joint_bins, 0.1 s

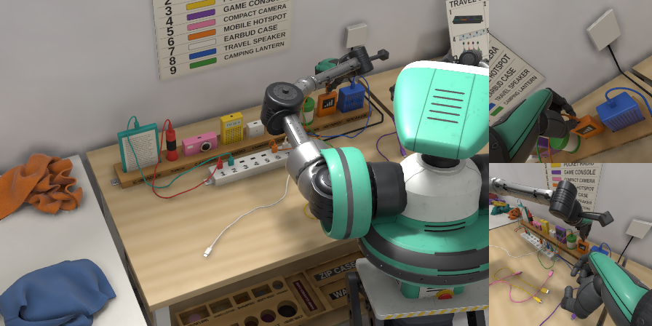R joints 72 51 -51 101 103 -68 13, 501 -84 175, -37 43 -82, 77 64 0, 10, tips 17 29 107, 17 65 108, 7 43 74, -10 40 66, -21 39 59. L joints 105 18 -98 74 49 -79 84, 685 79 128, 14 9 -99, -91 -38 -16, 0, tips 14 -43 124, 19 -59 126, 7 -46 63, -10 -43 56, -22 -42 51. Torso joints 199. Base. Camera -926 533 1324, 73 -9 -67, -12 -99 1

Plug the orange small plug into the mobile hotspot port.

128 128 128 128 128 128 128 27 128 128 128 128 128 128 128 128 128 128 128 128 128 128 128 128 127 128 127 128 127 128 0 128 128 128 128 128 128 128 128 128 128 128 128 128 128 128 128 128 128 128
